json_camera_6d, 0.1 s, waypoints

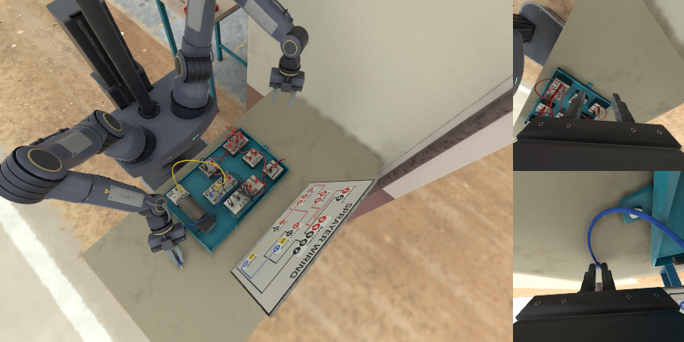R -267 300 858, 24 88 41, 92 -34 19, 10. L 94 -253 918, -8 56 82, 99 14 0, 50. Base. Camera 946, 5 -38 -93
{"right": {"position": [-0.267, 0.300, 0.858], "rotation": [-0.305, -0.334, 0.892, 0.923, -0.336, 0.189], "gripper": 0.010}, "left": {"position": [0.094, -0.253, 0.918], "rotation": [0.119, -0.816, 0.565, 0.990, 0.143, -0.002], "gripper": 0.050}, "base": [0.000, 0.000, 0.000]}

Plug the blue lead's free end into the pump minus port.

{"right": {"position": [-0.268, 0.282, 0.825], "rotation": [-0.296, -0.470, 0.832, 0.943, -0.282, 0.177], "gripper": 0.000}, "left": {"position": [0.093, -0.254, 0.918], "rotation": [0.119, -0.816, 0.565, 0.990, 0.143, -0.002], "gripper": 0.051}, "base": [0.001, 0.000, 0.000]}
